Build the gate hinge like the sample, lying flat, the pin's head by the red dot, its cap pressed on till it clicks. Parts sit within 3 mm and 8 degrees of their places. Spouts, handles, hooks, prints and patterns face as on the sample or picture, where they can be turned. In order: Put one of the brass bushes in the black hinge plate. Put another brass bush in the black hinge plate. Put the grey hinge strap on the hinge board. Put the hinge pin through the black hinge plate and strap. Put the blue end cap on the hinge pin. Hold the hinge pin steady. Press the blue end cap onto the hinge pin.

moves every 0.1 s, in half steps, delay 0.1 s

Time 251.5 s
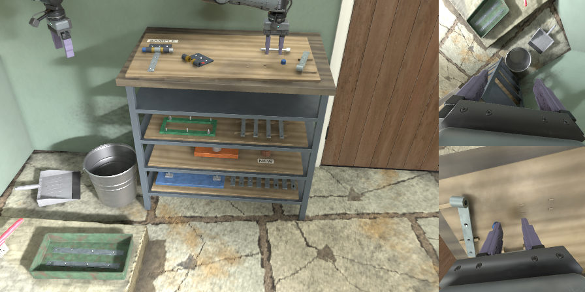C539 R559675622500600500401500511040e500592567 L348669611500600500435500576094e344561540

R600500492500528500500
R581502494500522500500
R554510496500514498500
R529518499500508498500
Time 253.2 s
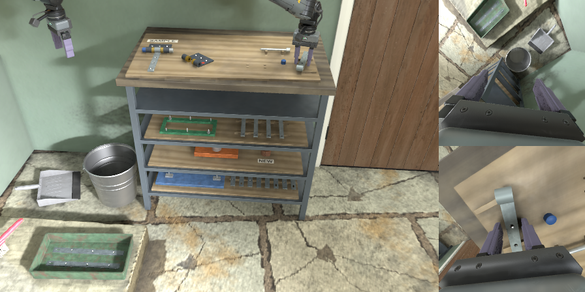C539 R582685621500600500405500532040e518587575 L348669611500600500435500576094e344561540

R500502500
hold
hold
hold
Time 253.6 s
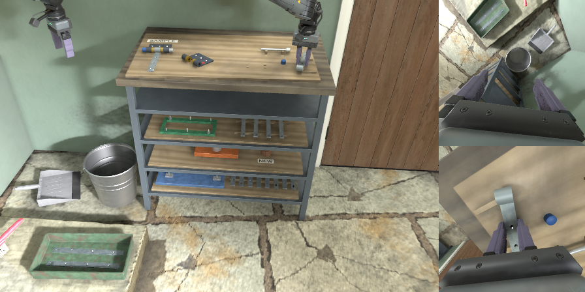C539 R582685621500600500405500532025e518587576 L348669611500600500435500576094e344561540

hold
hold
R498478501
R492458500500496500500
R464456498500476500500
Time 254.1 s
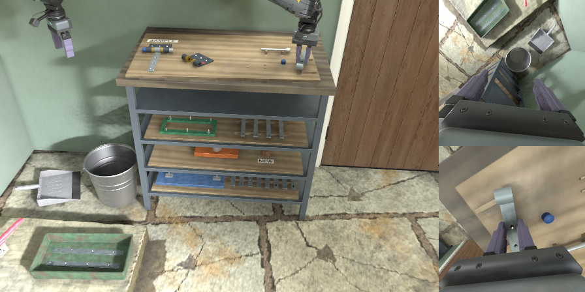C539 R581681621500600500405500531025e516588574 L348669611500600500435500576094e344561540

R429464496500456500500
R407480495500444500500
R399494495500438502500
R398500497500436502500
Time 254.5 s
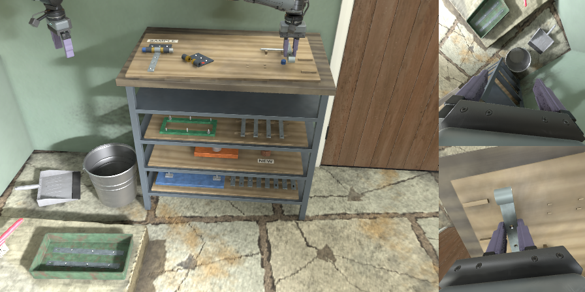C539 R562676620500600500400500491025e503592563 L348669611500600500435500576094e344561540

R398500499500436500500e461500448
R396502498500436500500e469496446
R396502497500436500500
R400500495500438500500
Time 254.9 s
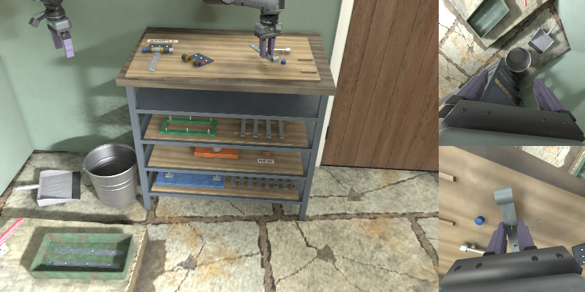C539 R539676619501600500417501445025e497590551 L348669611500600500435500576094e344561540

R398500497500436502500
R396500497500436502500
R396500497500436502500
R398500497500436500500
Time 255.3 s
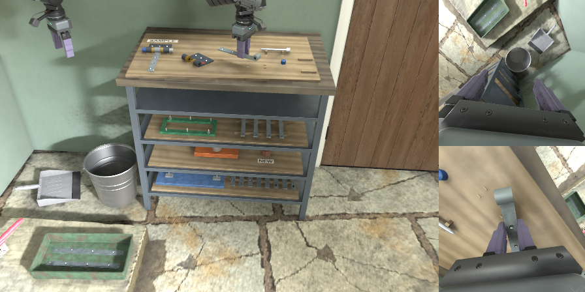C539 R516676619500600499453500411025e501587541 L348669611500600500435500576094e344561540

R398500497502438500500
R396500497501438502500e535490498
R396500497500436502500e534496514
R396500498500436500500e535500527
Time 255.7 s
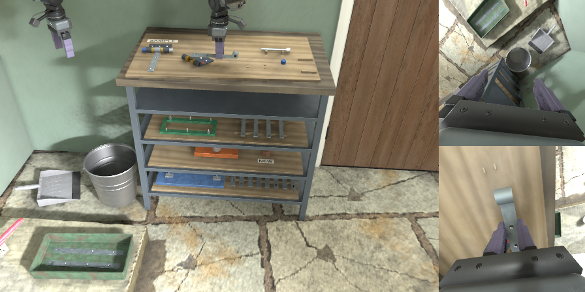C539 R492676618500600500501500400025e511584541 L348669611500600500435500576094e344561540

R398500497500438500500
R397500495500438502500
R398500497500438502500
R408502497500444500500
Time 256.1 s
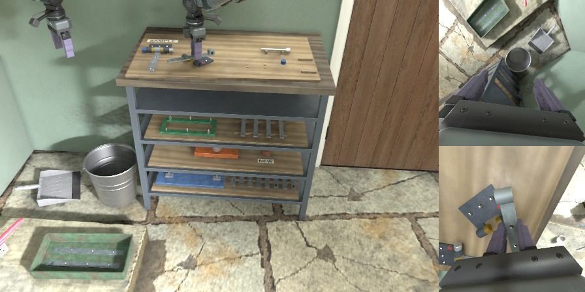C539 R470677617500600500548500412025e516586551 L348669611500600500435500576094e344561540

R425508497500454500500
R451516497500470502500
R476520498500486502500
R492514498500494500500
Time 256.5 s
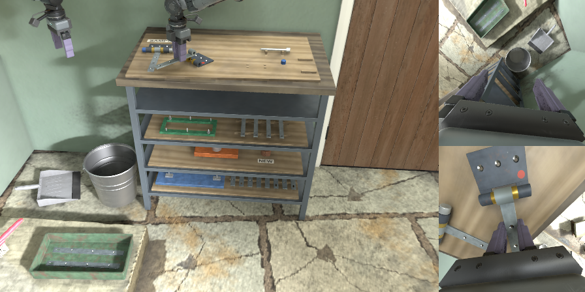C539 R458680616500600500568500426025e516588560 L348669611500600500435500576094e344561540

R498504500500498500500
hold
hold
R500500500
R502502500
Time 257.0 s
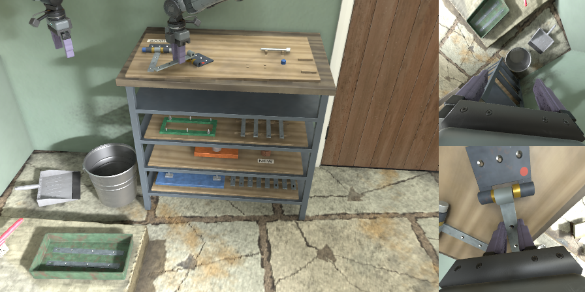C539 R458681616500600500569500427025e516588561 L348669611500600500435500576094e344561540

R502504500
R500504498
R500504500
R500506500
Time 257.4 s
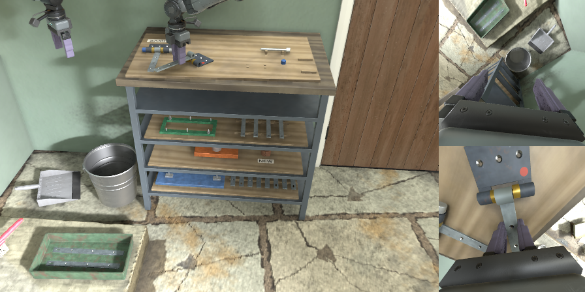C539 R458682616500600500568500427025e516588561 L348669611500600500435500576094e344561540

R500510500
R500514500
R500518502
R500518502
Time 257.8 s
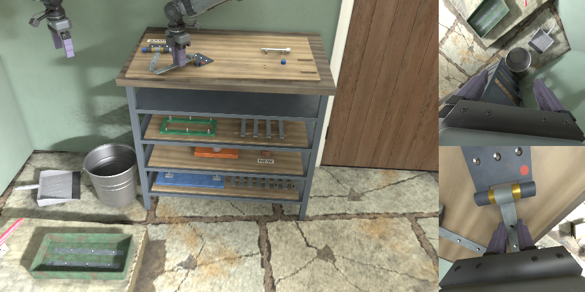C539 R458685616500600500568500427025e515588563 L348669611500600500435500576094e344561540

R500514500
R500508500
hold
hold
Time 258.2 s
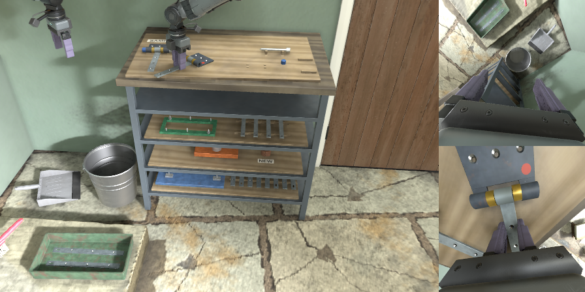C539 R458688616500600500568500427025e515588564 L348669611500600500435500576094e344561540

hold
R500500500500500500511
hold
hold
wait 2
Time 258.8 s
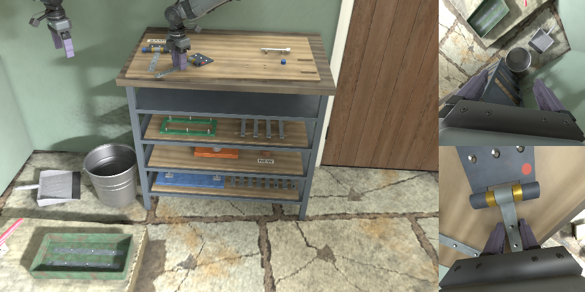C539 R458688616500600500568500427036e515588564 L348669611500600500435500576094e344561540

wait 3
R500478500
R506456501500502500500
R537448511500508500500
R573452521500514500500e505488450
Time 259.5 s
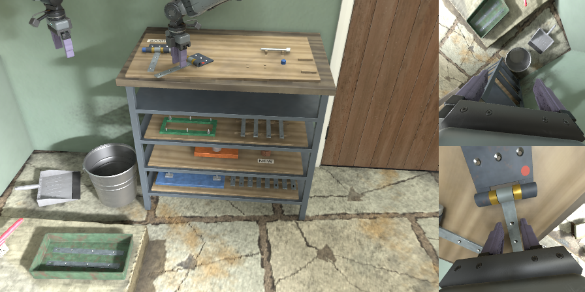C539 R459681617500600500567500426036e517587560 L348669611500600500435500576094e344561540

R602470530500520500500e502490455
R614490532500522500500
R621498536500524500500
R623498537500524500500
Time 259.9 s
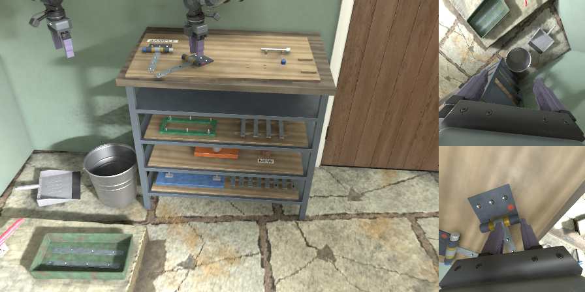C539 R482676624500600500555500417036e518585553 L348669611500600500435500576094e344561540

R621498536498524500500
R621498538498524500500
R621498538500524500500e514498528
R621498536500524498500e519496533
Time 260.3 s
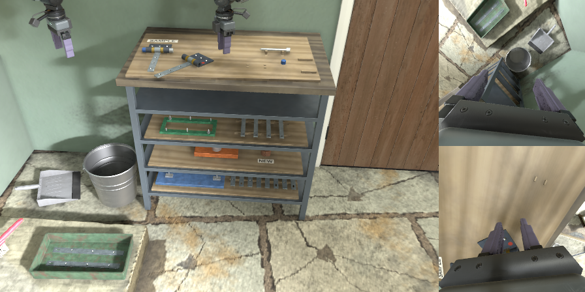C539 R509675632499600500539500408036e521585558 L348669611500600500435500576094e344561540

R621498536500524498500e525494541
R621498538500524500500e530492548
R621496536500524500500e533488555
R621496536500522498500e534482559
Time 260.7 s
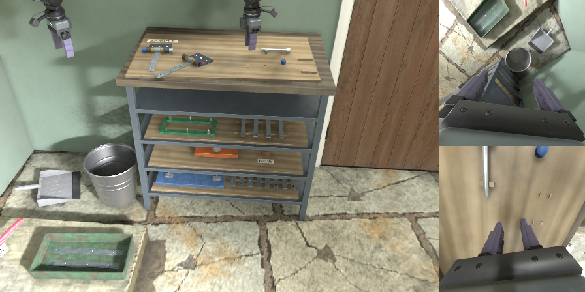C539 R536675640499600500521500402036e527583568 L348669611500600500435500576094e344561540

R621498536500522498500e535478563
R617498535500522500500
R601498532500520500500
R582502525500518498500
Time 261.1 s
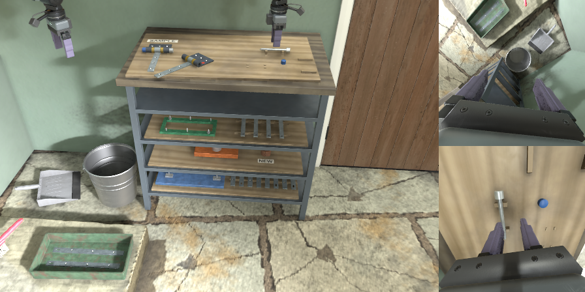C539 R563675648499600500504500400036e535577584 L348669611500600500435500576094e344561540

R554512515500512498500
R531518507500506498500
R512514503
hold
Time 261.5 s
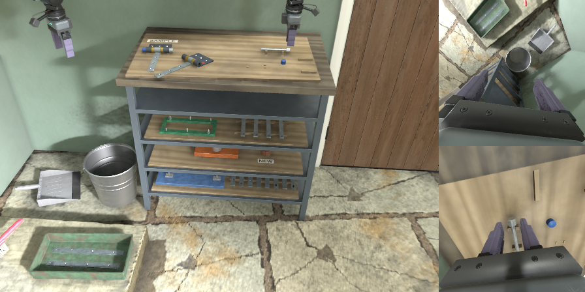C539 R573677651500600500496500400036e537574592 L348669611500600500435500576094e344561540

hold
hold
R500518500
R500534500
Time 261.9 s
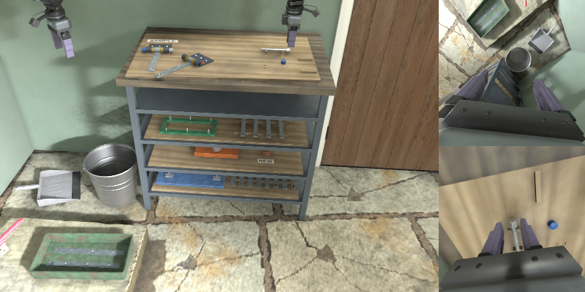C539 R573678651500600500496500400036e536574593 L348669611500600500435500576094e344561540

R500534502
R500528500
R500516500
hold
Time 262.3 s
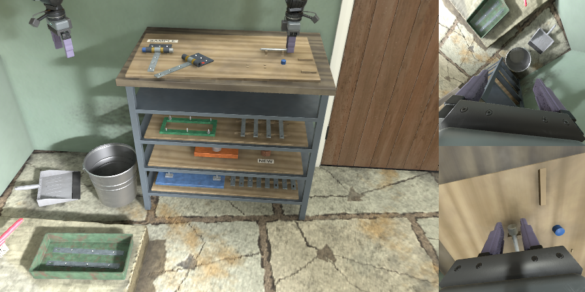C539 R573685651500600500496500400036e535573598 L348669611500600500435500576094e344561540

hold
R500500500498500500464
R500502500
hold
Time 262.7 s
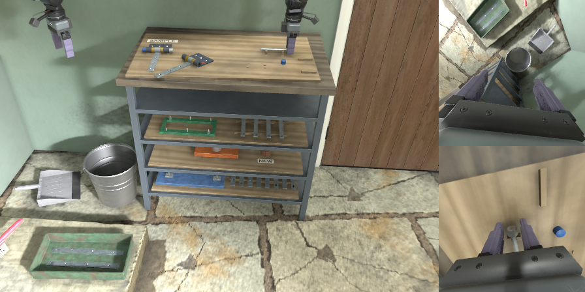C539 R573685651500600499496499400036e535572599 L348669611500600500435500576094e344561540

hold
hold
hold
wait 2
R500480500
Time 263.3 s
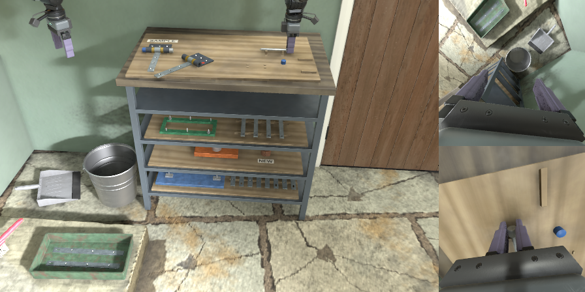C539 R573685651500600499496499400019e535572599 L348669611500600500435500576094e344561540

R495460497502502500500
R473456475500510500500
R445462452500516502500e496526401
R423478435500522502500
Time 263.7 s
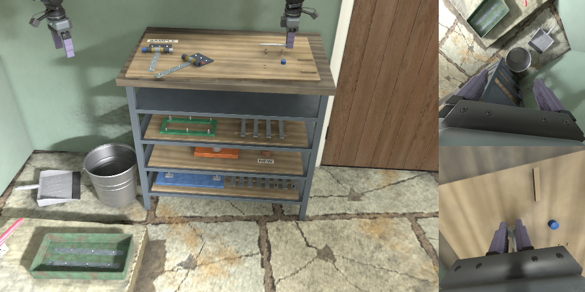C539 R569677648501600500491500400019e535577582 L348669611500600500435500576094e344561540

R412492426500528502500
R403500422500530502500
R403502422500530502500
R407502423500530500500
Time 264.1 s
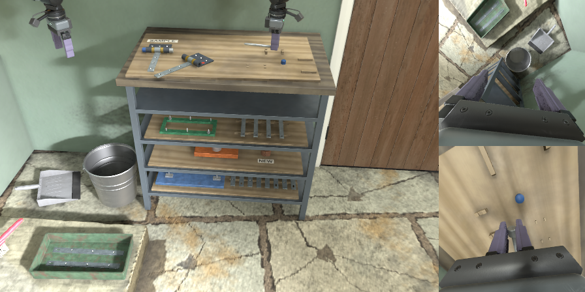C539 R549675631500600500471500404019e526582559 L348669611500600500435500576094e344561540

R405502423500530500500e436508405
R403502422500530502500e433502409
R405502423500530502500e441490410
R408502425500528500500e447478412
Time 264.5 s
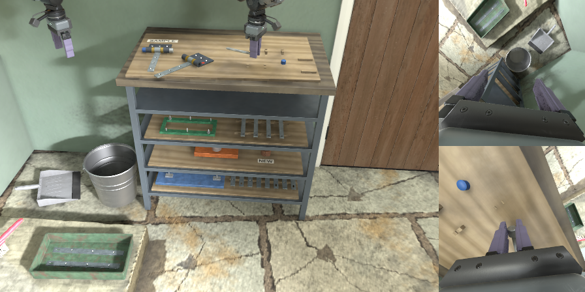C539 R528676614500600500449500414019e513582538 L348669611500600500435500576094e344561540

R406502425500528500500
R412504428500526500500
R424508437500524500500
R445524454502518500500
